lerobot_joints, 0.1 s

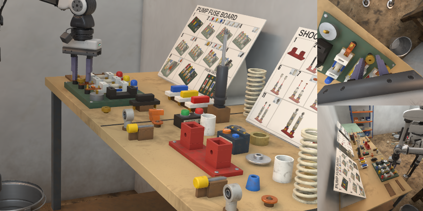R joints -53 106 90 135 78 79 -98, 565 -92 826, 0 0 -100, -28 96 0, 33. Torso joints 531. Base. Camera -728 -1085 1208, 84 46 -28, 50 -87 6
{"j1.pos": -52.5, "j2.pos": 105.9, "j3.pos": 89.6, "j4.pos": 135.1, "j5.pos": 78.3, "j6.pos": 79.2, "j7.pos": -97.6, "grip.pos": 30, "t1.pos": 531.3, "forward.pos": 0.0, "left.pos": 0.0, "turn_left.pos": 0.0}

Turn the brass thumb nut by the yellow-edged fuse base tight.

{"j1.pos": -52.7, "j2.pos": 108.9, "j3.pos": 90.1, "j4.pos": 135.2, "j5.pos": 76.4, "j6.pos": 76.7, "j7.pos": -126.9, "grip.pos": 30, "t1.pos": 527.7, "forward.pos": 0.0, "left.pos": 0.0, "turn_left.pos": 0.0}
